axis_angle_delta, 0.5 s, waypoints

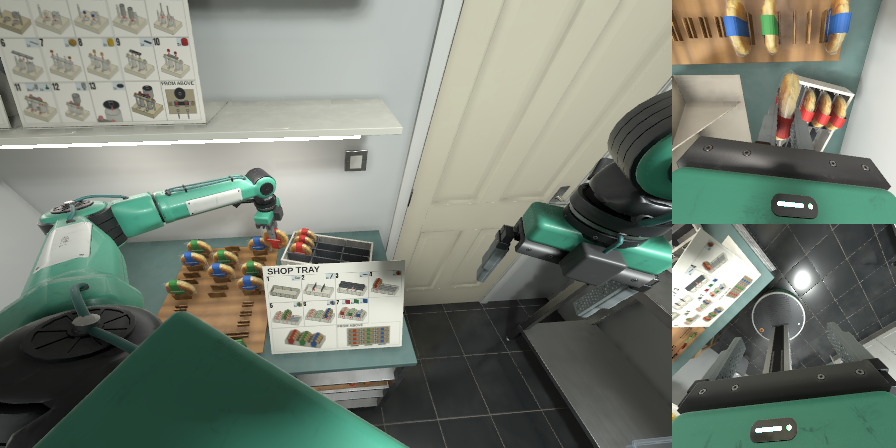R 404 -131 525, 0 0 -100, 0 -100 0, 110. L 543 486 230, -1 0 -100, 95 32 -1, 17. Base. Head 26 43. Camera 130 38 808, 66 32 -68, 44 -90 0

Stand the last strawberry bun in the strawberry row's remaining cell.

right position: 0.0 0.0 0.0; rotation: 0.90 -0.42 0.14 0.1
left position: 5.2 -4.3 -3.9; rotation: 0.04 -0.08 -1.00 3.1; gripper: 1.5
base: 0.0 0.0 0.0
head: -0.1 0.0
